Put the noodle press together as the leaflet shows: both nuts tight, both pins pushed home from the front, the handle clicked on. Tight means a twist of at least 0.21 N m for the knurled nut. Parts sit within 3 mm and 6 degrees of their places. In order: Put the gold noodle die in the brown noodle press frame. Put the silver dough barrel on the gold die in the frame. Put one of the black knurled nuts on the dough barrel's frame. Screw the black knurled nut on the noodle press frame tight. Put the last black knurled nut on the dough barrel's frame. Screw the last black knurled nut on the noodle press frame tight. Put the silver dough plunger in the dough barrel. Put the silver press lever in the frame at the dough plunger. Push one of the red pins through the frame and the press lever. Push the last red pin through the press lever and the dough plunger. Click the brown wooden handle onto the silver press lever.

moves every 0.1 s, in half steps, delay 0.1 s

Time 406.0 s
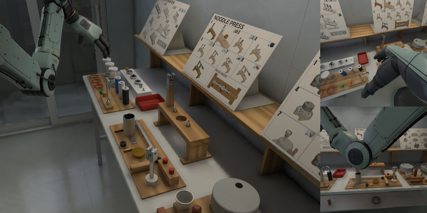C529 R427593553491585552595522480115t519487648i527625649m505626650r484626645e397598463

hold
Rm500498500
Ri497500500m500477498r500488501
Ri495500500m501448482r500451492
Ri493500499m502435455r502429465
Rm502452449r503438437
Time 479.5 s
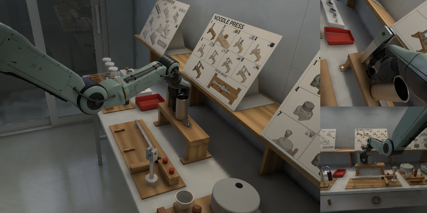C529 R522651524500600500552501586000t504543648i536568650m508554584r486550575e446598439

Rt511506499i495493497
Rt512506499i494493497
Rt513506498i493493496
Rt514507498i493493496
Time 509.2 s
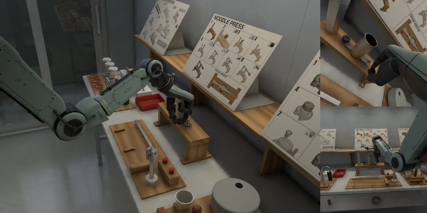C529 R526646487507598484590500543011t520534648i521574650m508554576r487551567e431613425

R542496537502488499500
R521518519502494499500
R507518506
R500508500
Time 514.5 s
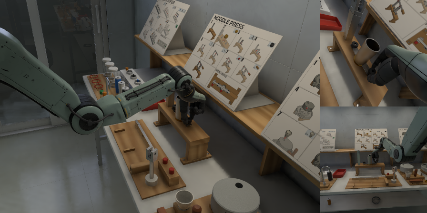C529 R534651493500600500561499579013t520533649i520579651m508553589r487548580e446606424

Rt500500499i501497500
Rt500504499i501494498r500500499
Rt501508498i501490497m500500497r500500497
Rt501511497i501488496m500500496r500500496
hold
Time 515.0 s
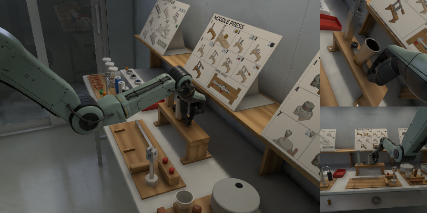C529 R534651494500600500561499579011t520534649i521577650m508553588r487548578e446606424

Rm500500496r500500497
Rm500500496r500500497
Rr500500497
Rt501510498m500500496r500500497
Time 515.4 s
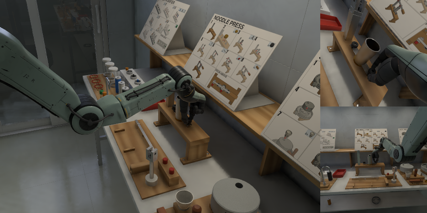C529 R534651494500600500561499579010t520535648i521576650m508553583r487549574e446606424

Rm500500496r500501497
hold
Rm500500497r500501497
hold
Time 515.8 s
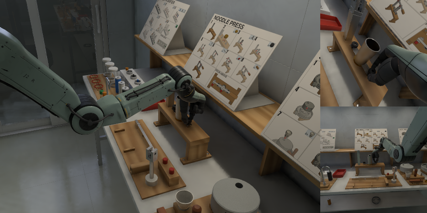C529 R534651493500600500561499579010t520535648i521576650m508553579r487549570e446606424

Rm500501497r500501498
hold
Rr499502499
hold
hold
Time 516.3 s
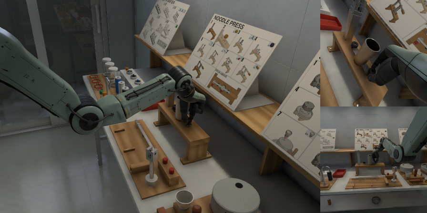C529 R534651493500600500561500579011t520535648i521576650m508554575r486552568e446606424

hold
Rt501505499i501495499m500500501r500499501
Rt500496500i500504500m500500503r500499502
Rt498495500i502505500m500500504r500499503
Rt492497500i508502500r500500503
Rt486503500i514497500m500500503r500500503
Rt483508500i515492500
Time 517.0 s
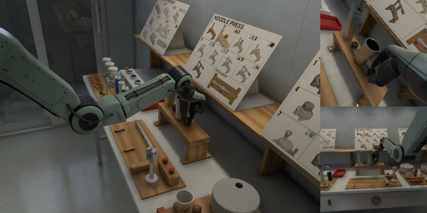C529 R534651493500600500561499579017t518531648i523581650m508554579r486551570e446606424

Rt488509500i510491500r500499502
Rt497510500i502491499m500500502
Rt506511499i496489498
Rt510512499i494489497r500500501
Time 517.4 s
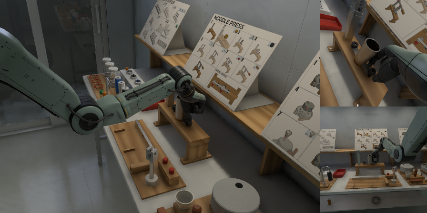C529 R534651493500600500561500579004t501540649i538571650m508554581r486550573e446606424

R500500500t510507500i495492498
Rt510506499i495493497
Rt511506499i494493497m500500501r500500501
Rt512506498i494493496
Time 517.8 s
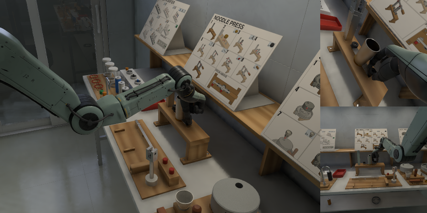C529 R534651493500600500561499579001t504542649i535570650m508554582r486550574e446606424

Rt513507498i493493497
Rt514508498i493492497
Rt513509497i493492497
Rt511510497i494490497
